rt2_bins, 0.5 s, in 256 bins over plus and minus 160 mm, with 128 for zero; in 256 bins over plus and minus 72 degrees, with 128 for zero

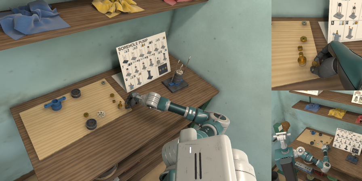R 307 -559 26, 47 16 -87, 33 -94 1, 7, tips 16 31 125, 15 61 126, 6 43 74, -10 40 66, -22 39 60. Base. Camera 226 129 886, 4 -69 -72, -98 -18 12

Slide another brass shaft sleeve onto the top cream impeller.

0 128 128 128 128 128 128 255 129 136 125 129 121 125 129 128 126 128 128 126 129 128 126 128 128 128
